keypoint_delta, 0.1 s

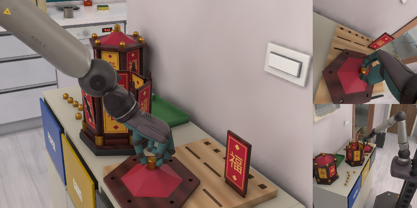R -1 461 693, 0 100 0, 100 0 7, 17, tips 15 28 124, 24 60 125, 7 61 126, -10 43 56, -22 42 51. Base. Camera 1450, 1 42 91, 100 -2 0

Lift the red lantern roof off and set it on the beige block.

R500501500487501500510501502t500494500i500509500m500509500r500499502l500499502 B500500500
